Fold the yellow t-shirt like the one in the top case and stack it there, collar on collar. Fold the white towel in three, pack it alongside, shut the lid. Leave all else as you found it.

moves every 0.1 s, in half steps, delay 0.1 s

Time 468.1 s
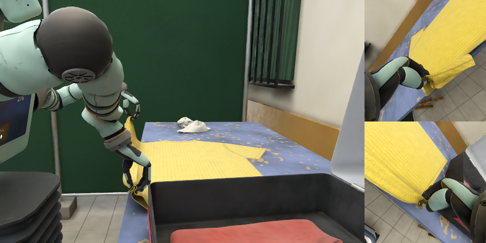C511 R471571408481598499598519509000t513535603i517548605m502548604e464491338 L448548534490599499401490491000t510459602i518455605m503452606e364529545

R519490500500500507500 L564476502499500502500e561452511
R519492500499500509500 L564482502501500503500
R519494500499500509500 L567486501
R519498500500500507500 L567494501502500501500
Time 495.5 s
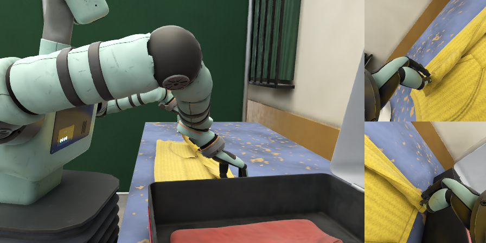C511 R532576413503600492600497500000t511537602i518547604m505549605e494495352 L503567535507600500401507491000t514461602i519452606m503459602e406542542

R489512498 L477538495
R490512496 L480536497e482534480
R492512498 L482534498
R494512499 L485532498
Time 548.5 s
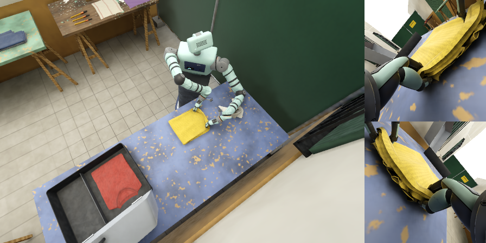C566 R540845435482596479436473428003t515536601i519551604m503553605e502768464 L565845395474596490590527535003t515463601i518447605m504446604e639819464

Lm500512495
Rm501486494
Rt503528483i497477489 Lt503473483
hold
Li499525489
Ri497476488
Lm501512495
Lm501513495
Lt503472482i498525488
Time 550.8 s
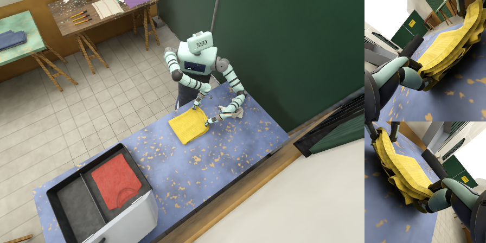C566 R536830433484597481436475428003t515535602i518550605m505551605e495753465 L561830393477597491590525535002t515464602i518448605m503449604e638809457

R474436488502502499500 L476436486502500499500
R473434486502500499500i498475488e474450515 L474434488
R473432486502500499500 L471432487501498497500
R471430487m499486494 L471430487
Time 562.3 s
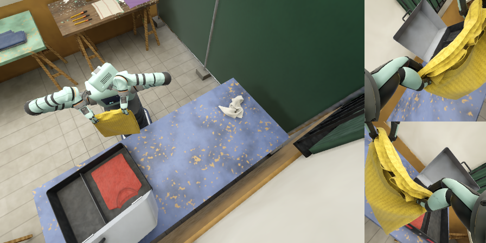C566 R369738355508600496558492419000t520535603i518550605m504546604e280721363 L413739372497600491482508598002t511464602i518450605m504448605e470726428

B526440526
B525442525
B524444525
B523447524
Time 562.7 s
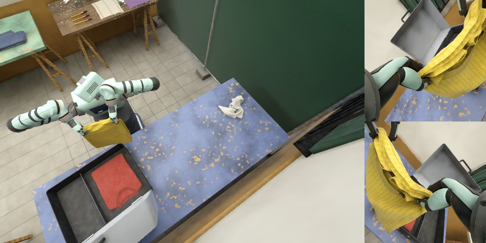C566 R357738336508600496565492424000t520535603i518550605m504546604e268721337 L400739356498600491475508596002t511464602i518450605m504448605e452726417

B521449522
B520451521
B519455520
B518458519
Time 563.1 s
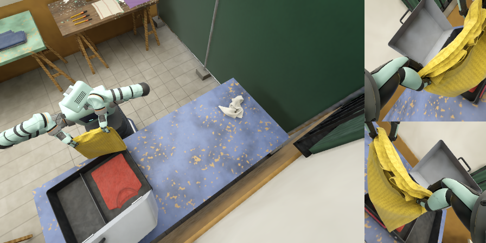C566 R348738319509600497570492429000t520535603i518550605m504546604e260721314 L389739342499600491468508594002t510464602i518450605m504448605e437726407

B517460518
B515463516
B514466515
B513470513
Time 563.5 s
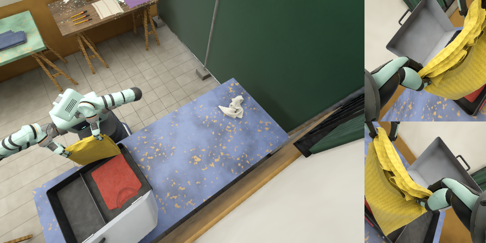C566 R342739305509600497574492433000t521536602i518550605m504546604e254721297 L382739331499600491463508593002t510464602i518450605m504448605e427726399

B511474512
B509477510
B508480509
B507484507
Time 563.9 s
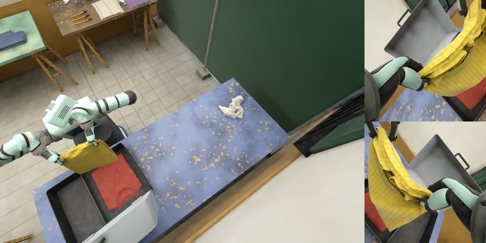C566 R339738297509600498576492435000t521536602i518550605m504546604e251721286 L378739323499600491460508591002t510464602i518450605m504448605e420726393

B505488505
B503491504
B502495502
hold
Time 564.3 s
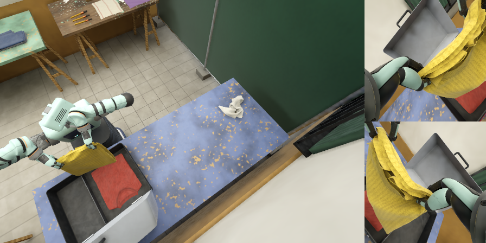C566 R337738293509600498577492437000t521536602i518550605m504546604e250721281 L376739320500600491458508591002t510464602i518450605m504448605e418726391

hold
hold
hold
hold
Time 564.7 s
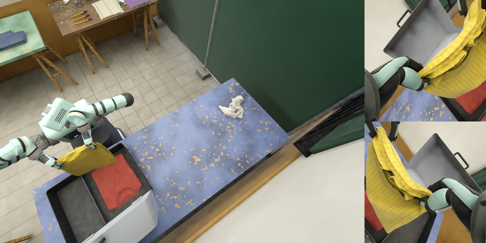C566 R337738293509600498577492437000t521536602i518550605m504546604e250721281 L376739320500600491458508591002t510464602i518450605m504448605e418726391

hold
hold
hold
hold
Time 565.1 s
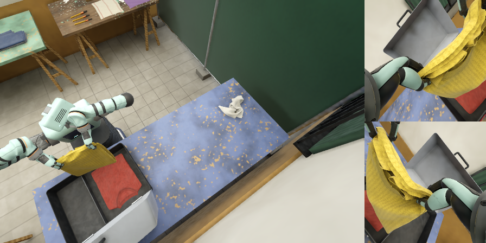C566 R337738293509600498577492436000t521536602i518550605m504546604e250721281 L376739320500600491458508591002t510464602i518450605m504448605e418726391

hold
hold
R500506507 L498506508
R501514513500498500500 L500514516500498500500
R500520516501496502500 L501518521501496502500
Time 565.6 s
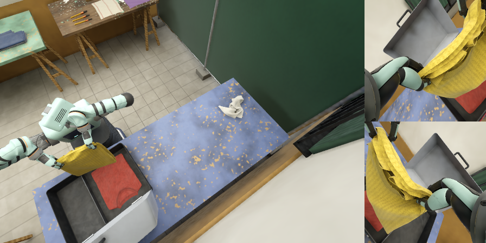C566 R337740294509600498577492437000t521536602i518550605m504546604e250722281 L376741321500600491458508591002t510464602i518450605m504448605e419727392

R501524518 L499522522
R501528518503496501500 L497528523503496501500
R500532519 L495532524503496501500
R499534517501496502500 L494536522503496501500
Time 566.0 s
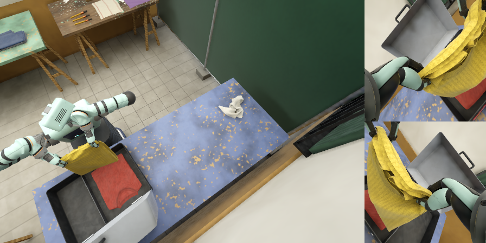C566 R338746297508600499579493439000t521536602i518550605m504546604e251723280 L376747325499600492456507589002t510464602i518450605m504448605e421729396

R498538515501496502500 L494538522501496502500
R496538514503496501500 L493538520501496502500
R497538511503496501500 L492538518503496501500t508468480
R496538509501496502500 L493538516503496501500
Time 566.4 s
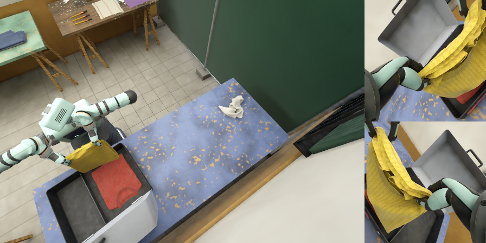C566 R338755300507600501581495441000t521536602i518550605m504546604e251726277 L375756330498600493453506588002t510464602i518450605m504448605e422731399

R495538508501496502500 L494536513503496501500
R497534507503496501500 L493532511501496502500
R498530504503496501500 L493530509501496502500
R498524501501496502500 L497526507
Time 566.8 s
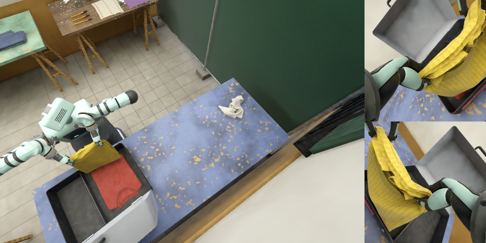C566 R337764301506600502582496443000t521536602i518550605m504545604e251729275 L373765332498600494450504587002t510464603i518451605m504448605e423732399

R500520500 L498520504503498501500
R504520495501500502500 L502518496
R509518488501500502500 L509518488501500502500
R514516480501500502500 L515518482502500503500
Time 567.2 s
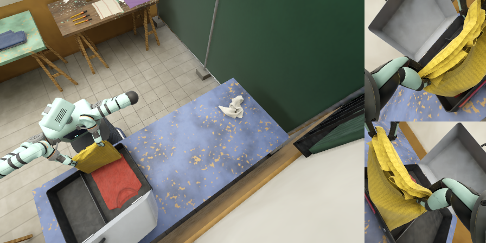C566 R338769300505600503583498444000t521536602i518550605m504545604e252730273 L374770332497600495449502586002t510464603i518451605m504448605e424734397

R516518479504500502500 L517518478504500502500
R516520476504500502500 L518520475504500502500
R517522474504502502500 L520520474
R519524473e515510491 L520522472502502503500
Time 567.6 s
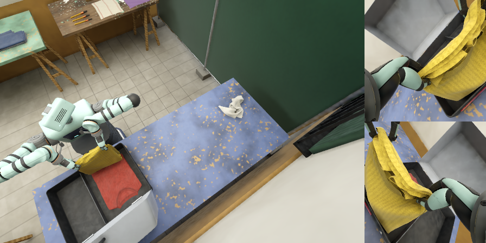C566 R342774295503600506583501444000t521536602i518550605m504545604e255733271 L378775326494600498449499586002t510464603i518451605m504448605e426738395

R522524471502500503500e515510491 L522524471504502502500e516534479
R523526468504500502500 L524526470504500502500
R524528465504502502500 L526530466502500503500
R525528464504502502500 L527530463502500503500
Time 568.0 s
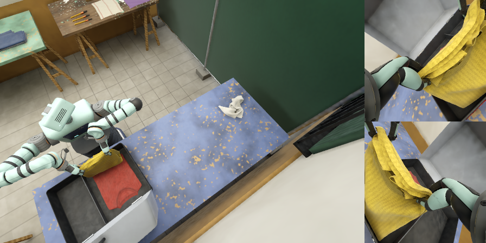C566 R347781288501600509583504444000t521536602i518550605m504545604e259736268 L384782319492600501450495587002t510465603i518451605m504448605e429745390

R525532464505500504500 L525530464504500502500i498524488
R527534463505500504500 L527532463505500504500
R527534463504502502500 L529536462505502504500
R529536462504502502500 L529536462504502502500i498524487m500515493
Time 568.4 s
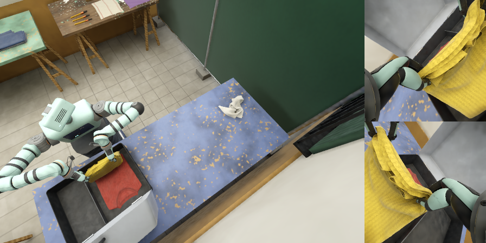C566 R354789279497599513582510444000t521536602i518550605m504545604e264741265 L390789310489599505451490586002t509465603i518451605m504448605e431752386

R528536460504502502500 L529536462504500502500
R526538461504502502500 L529538462503500505500
R525540464505500504500 L528540460503500505500
R527538463505500504500 L529540462504500502500
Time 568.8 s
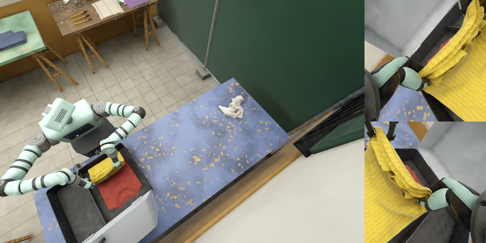C566 R360798271494598517581515443000t521536602i518550605m504545604e271747263 L397799301485598509452485586002t509465603i518451605m502449605e432759381

R525540464504502502500 L527540463504502502500
R524540465504502502500 L525540464504502502500
R524540465502502503500 L525540464504500502500
R523540468502502503500 L525540467503500505500t508466479
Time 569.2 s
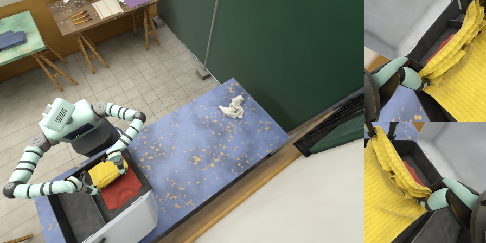C566 R366807262491597521580520443000t521536602i518550605m504545604e278753262 L403808293483598513453480586002t509465603i518451605m502449605e431767375

R521540469504500502500 L523540468503500505500
R520538472504500502500 L520538472504500502500
R519538473504502502500 L519538473504502502500i498524487
R516538476504502502500 L517536474
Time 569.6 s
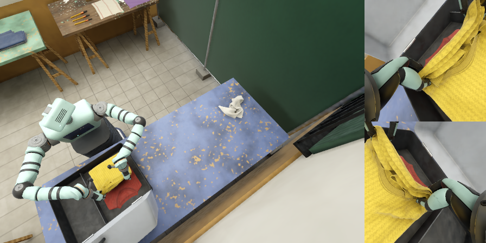C566 R371817255488596524579524444000t521536602i518550605m504545604e285759261 L409818286479596517454475585002t509465603i518451605m502449605e430773369

R515536477 L516536476501500502500
R514534480503502501500 L516534479504500502500
R512532481504502502500 L514532480504500502500
R510530482 L513528483501500502500
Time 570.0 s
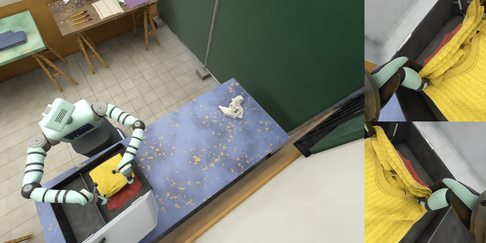C566 R375826250486595527578527443000t521536602i518550605m504545604e290766262 L413827280477595520456471585002t509465603i518452605m502449605e427779365

R510526485501500502500 L511526487501500502500
R507524489501500502500 L509524488
R507520491501500502500 L507520489503500501500
R503510493 L504510495
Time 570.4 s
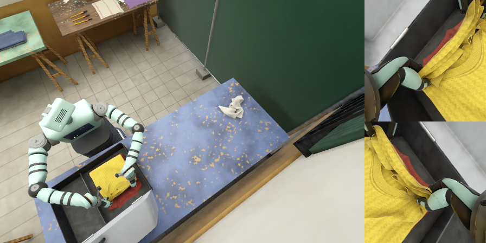C566 R377832247484594529577530444000t521536602i518550605m504545604e295770263 L415833277476595522456469585002t509465603i518452605m502449605e425782361

R499502498 L500502500499500498500
hold
hold
L499496503
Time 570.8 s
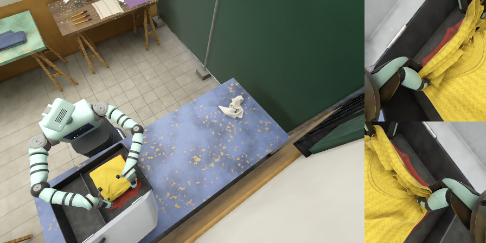C566 R378833246484594529577530444000t521536602i518550605m504545604e295771263 L415834276476595522457469585002t509465603i518452605m502449605e425783361

hold
R498498501
R500498500
hold
hold
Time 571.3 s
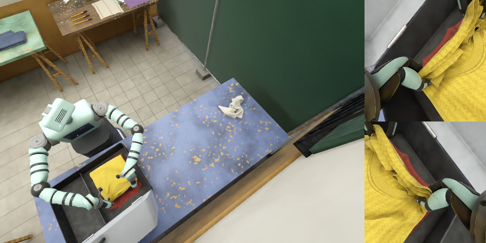C566 R378833246484594529577530444000t521536602i518550605m504545604e295771263 L415834276476595522456469585002t509466603i518452605m502449605e425783361

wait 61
R498498501493500500500 L498496501497502495500
R498498501486500499500t496526486i498478490m500493497 L497496499494504490500t508471484i499520490m502512495
R499498503483500499500t493509496i499490496m499501499 L498496501494504485500t505489496i500508497m502505498
R499498503483500499500t492495501i499499499m499504501 L500498500494504485500t504503501i500500499m501501500
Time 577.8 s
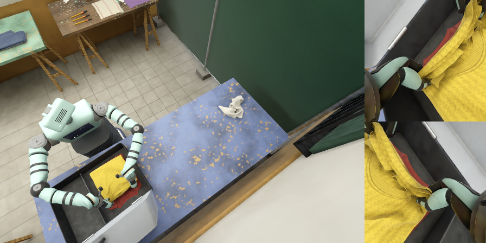C566 R378834245485596522577526442000t521536603i518550606m504545604e295769263 L415834276481596520457474586003t509466603i517451605m503449606e425782362

R499498503481500500500t491487502i500506500m499511501 L500498500492504486500t503512501i500492500m500495499
R500498500483500499500t491491501i500502500m500505501 L498498501492502486500t503507500i500498500m500500499
R500498500485502495500t494488500i500507500m500507500 L498498501491500489500t502510500i500494501m500495500
R498498501488504491500t498496500i500502500m500502500 L498498501489498493500t501505500i500498500m500498500
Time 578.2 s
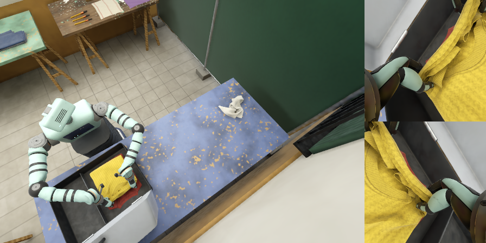C566 R379834245486599510577517439016t512525604i518554606m503554605e294767263 L416834276492599514456484588016t513475604i518446605m503447605e426782363

R498498501490504487500t501494500i500506500m500506500 L498498501486496492500t500507500i500493500m500492500
R497500502490504487500t502499500i500502500m500503500 L498498501486496492500t499501500i500498500m500498500
R497500502491504489500t501494500i500507500m500507500 L498498501487496494500t499506500i500494500m500493500
R500500500491504489500t500491500i500509500m500509500 L500498500487494494500t500509500i500492500m500491500
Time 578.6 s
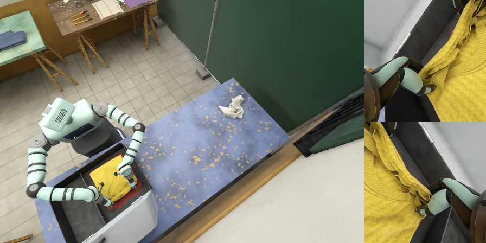C566 R379834245495600502576505436027t513520604i518559605m503559605e291767262 L416835275498600504453495588027t513480604i518441606m503441605e428784366

R505500492491506489500 L505498492487494494500t500508500i500492500m500492500
R511500487489508490500 L511500484489494493500
R516498484489508490500 L514500480489494493500
R515498482489508490500 L514498480489494493500
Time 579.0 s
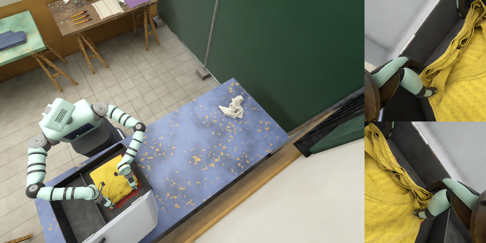C566 R381835242503600495573494432044t512511604i518567605m503568605e292769262 L419835272503600495449505586043t513489604i518433606m503432605e427786366

R515498482489508490500 L512498481489492493500
R516498484489510490500 L512500481486492492500
R514500485489510490500 L514500480486494492500
R513500483490508492500t500501500i500499500m500499500 L512498481489494493500
